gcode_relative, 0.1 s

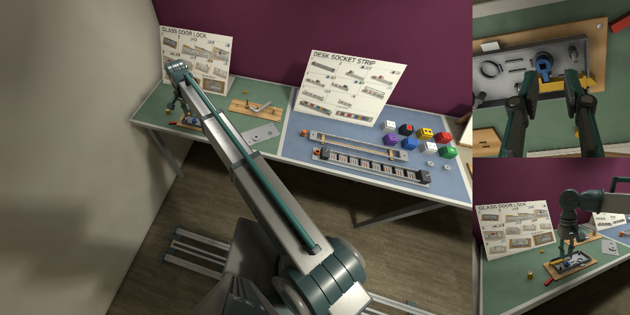R 576 602 969, 0 0 -100, 13 99 0, 27. Camera 19 189 1642, 48 14 -86, 29 -96 0

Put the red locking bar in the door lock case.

G91 G1 X-4.5 Y17.1 Z1.0 A0.0 B0.0 C-10.3 S26.7
